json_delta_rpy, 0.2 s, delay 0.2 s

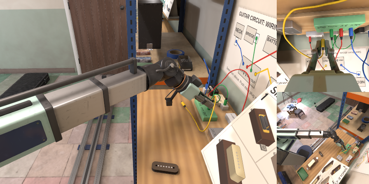R 203 -830 88, -28 -74 -62, 93 -37 3, 11. Base. Camera -258 -369 510, 79 -30 -53, -36 -93 -1

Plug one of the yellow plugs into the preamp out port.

{"arm": {"position": {"x": -0.7, "y": -0.2, "z": -0.4}, "grip": 0.00}}
